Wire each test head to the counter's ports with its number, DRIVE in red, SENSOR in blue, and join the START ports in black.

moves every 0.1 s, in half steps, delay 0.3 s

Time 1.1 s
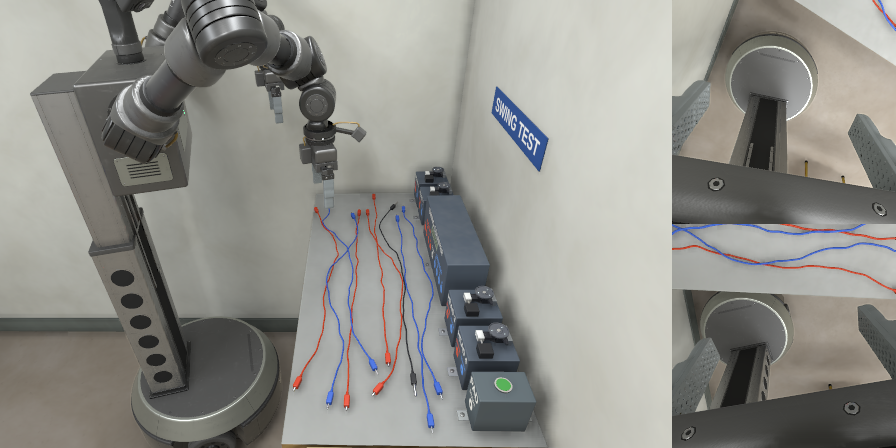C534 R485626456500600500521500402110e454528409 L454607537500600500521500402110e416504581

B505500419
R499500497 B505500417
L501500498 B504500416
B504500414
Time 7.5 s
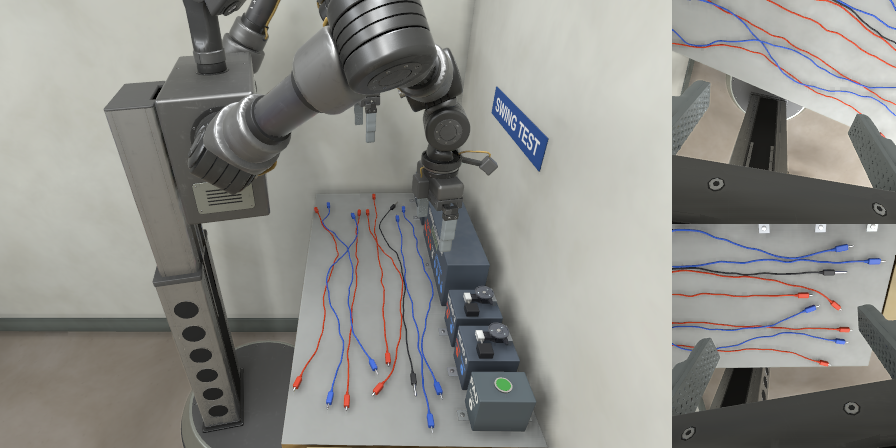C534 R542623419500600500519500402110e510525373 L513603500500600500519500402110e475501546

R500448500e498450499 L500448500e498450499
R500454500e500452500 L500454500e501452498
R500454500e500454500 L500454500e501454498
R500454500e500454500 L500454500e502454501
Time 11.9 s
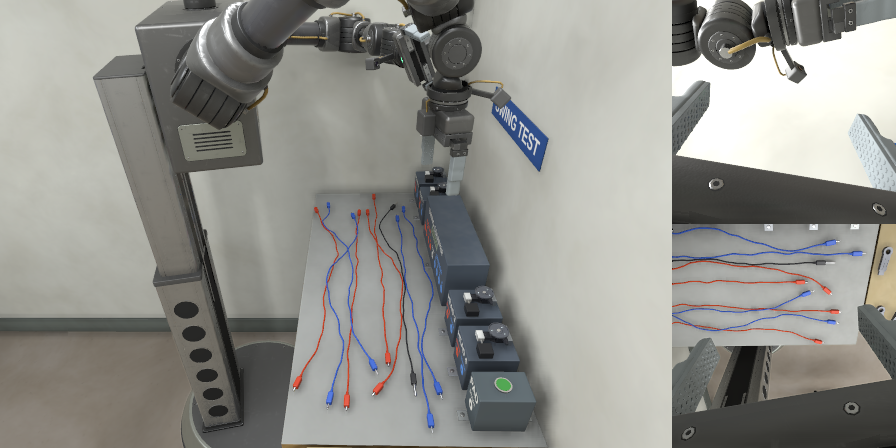C534 R542595419500600500519500402110e510497373 L548558460532495405524597503110e508569586

L485538481469460572500e497574438
L492546503465456574500e491572442
L516564535457446582500
L554596576452434588500e466584470
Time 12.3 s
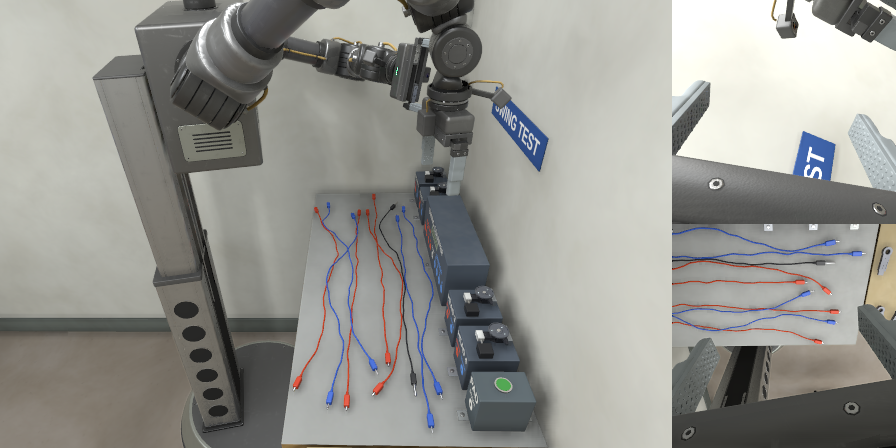C534 R542595419500600500519500402110e510497373 L549565456559499419474594480110e508584576

L585634616446422591500e452588494
L598668649445412589500e442584514
L587688671447408581500e437578524
L562698680451406572500e434570530
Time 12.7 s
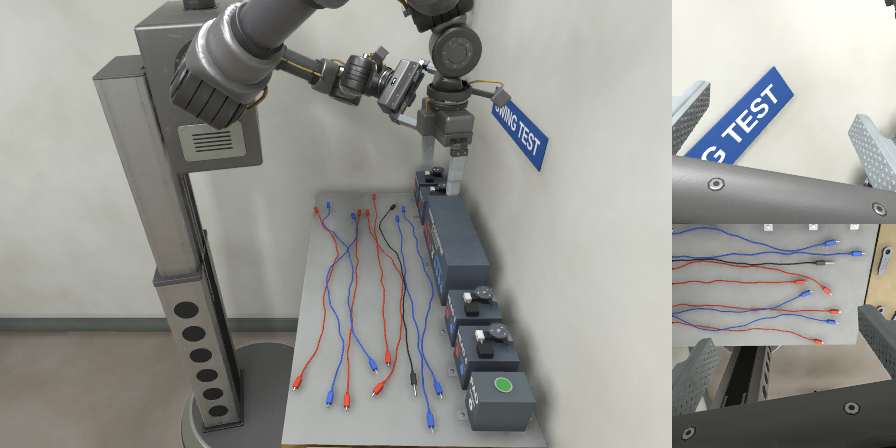C534 R542595419500600500519500402110e510497373 L557582468582518446446557438110e502600570

L534696684455406563500e434562530
L503690678462406555500e435556528
L479680673468408547500e436550526
L459666658474412539500e437544523
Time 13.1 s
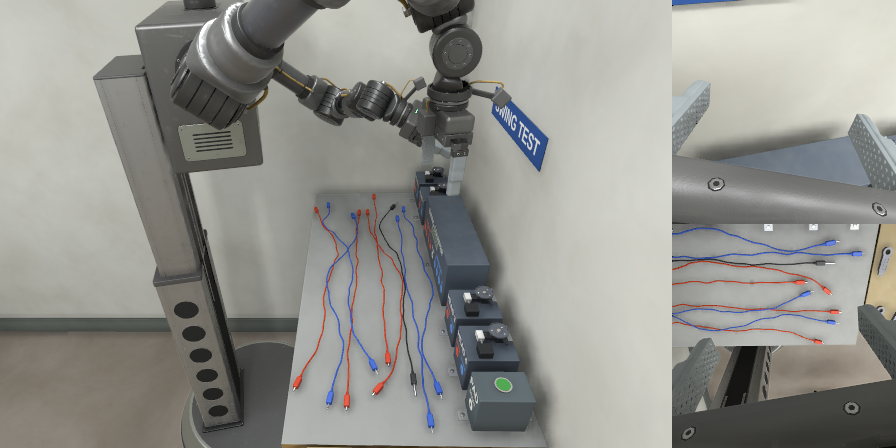C534 R542595419500600500519500402110e510497373 L569618501586549487480508402110e489615575

L444650649481418533500
L433634634486424529500
L428618623491428522500
L426602608496434518500e453522514
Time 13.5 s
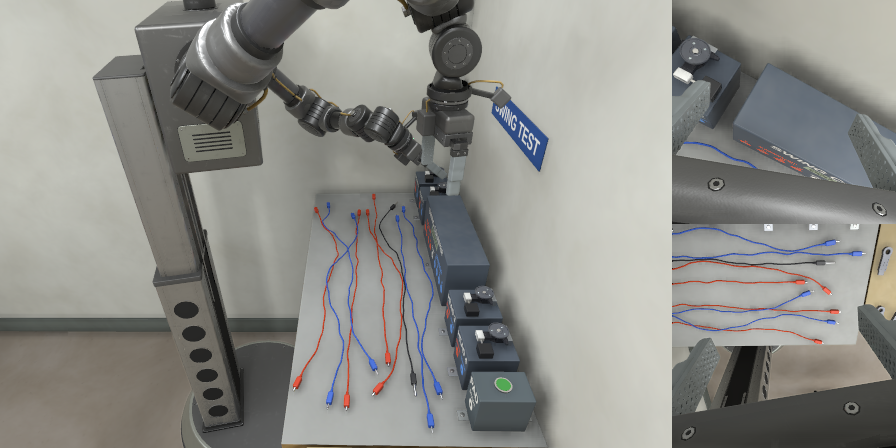C534 R542595419500600500519500402110e510497373 L562651531567572520538491408110e477624579

L429584594499444515500
L431570580500452513500
L439556564500460509500
L451542549502468505500
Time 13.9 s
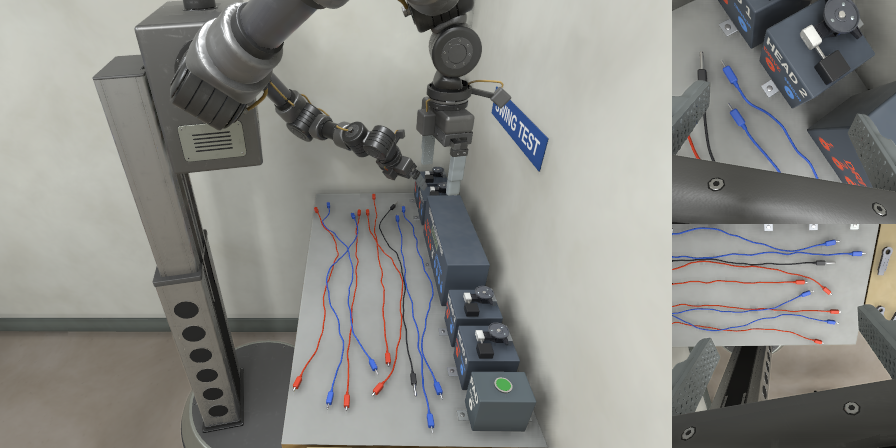C534 R542595419500600500519500402110e510497373 L548671552543580541574495433110e467628582

L463530538502476505500
L475518523503484504500
L488508512
hold
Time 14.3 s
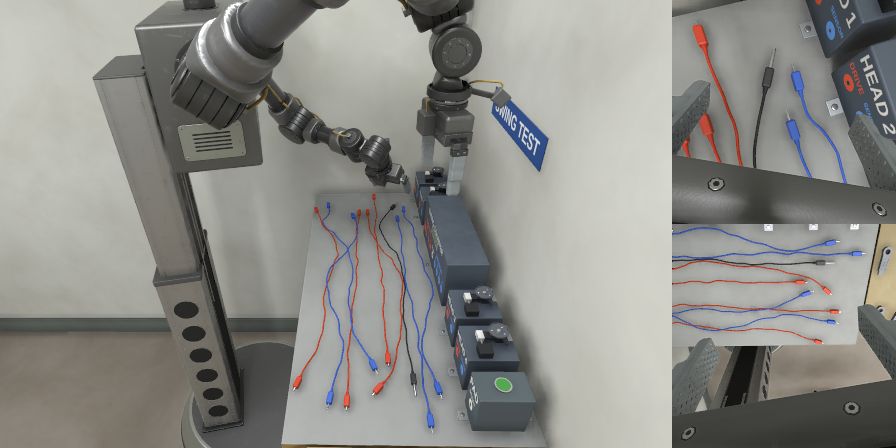C534 R542595419500600500519500402110e510497373 L538680563529582550587499451110e462630584

hold
L504502500498498499460
L519518498496486496460
L536536495496474491460
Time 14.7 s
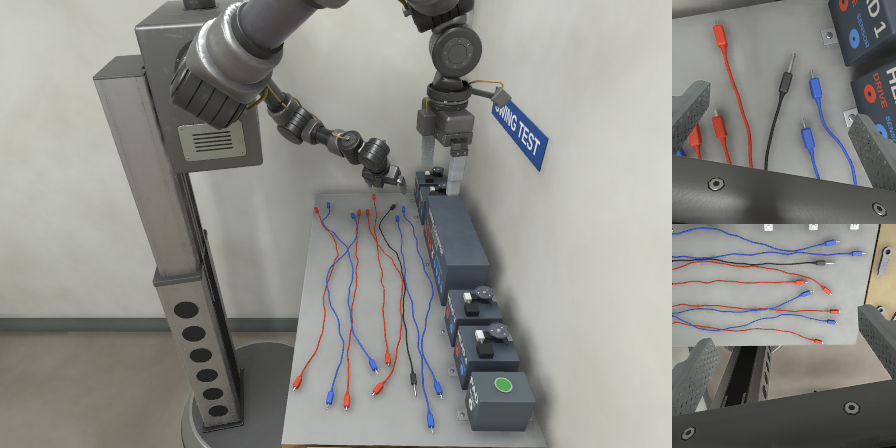C534 R542595419500600500519500402110e510497373 L537681564526582551589500454110e461630584

L547548494495466487460
L550552494495464487460
L547550494495464487462
L541544494495468487500
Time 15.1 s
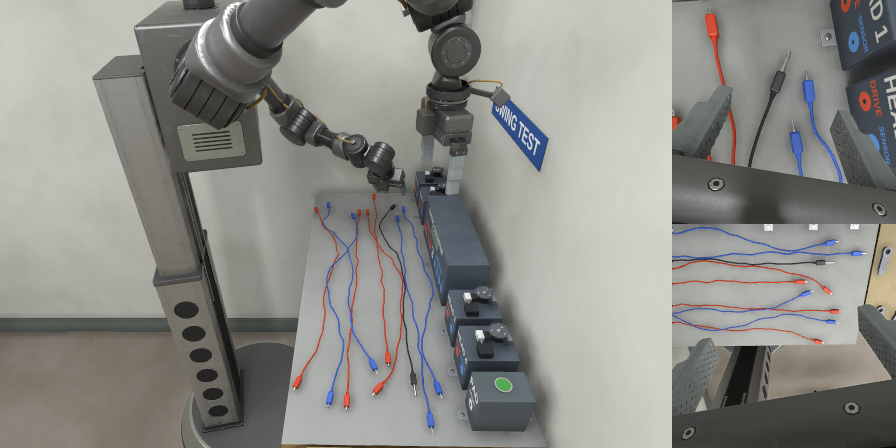C534 R542595419500600500519500402110e510497373 L542687564523582553594495467064e466630579

L526526497498480490500
hold
L502500501
hold
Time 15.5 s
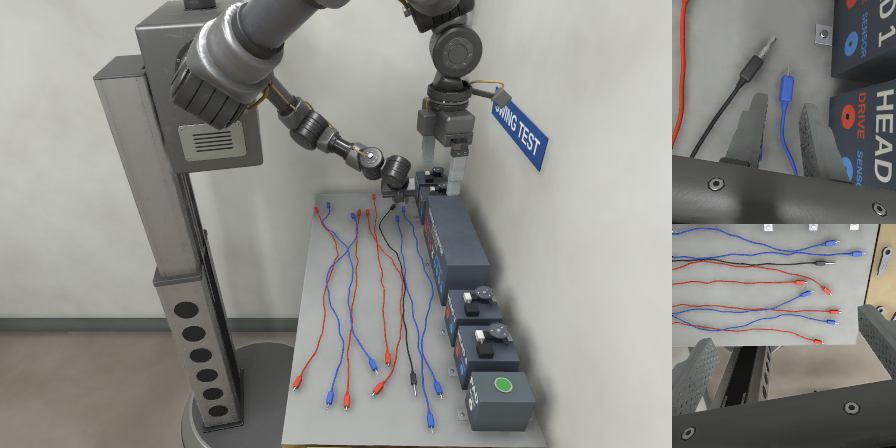C534 R542595419500600500519500402110e510497373 L550695563518581555598487488026e474629568

hold
hold
R504502497503500499500
R510504494505500494500
R516506490510500489500
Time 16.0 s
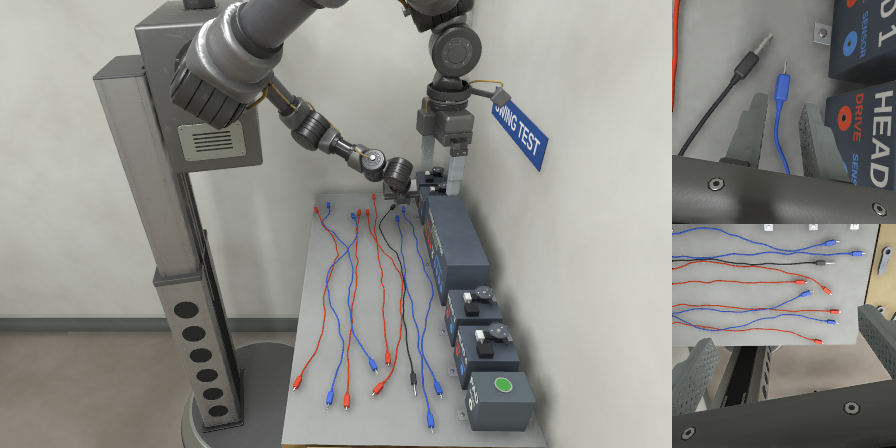C534 R542595419500600500519500402110e510497373 L550695563518581555598486488026e474629568

R523508485514498485500
R530510479518498482500e475528443
R539512475522500478500e468536435
R546514471524502474500e460544427
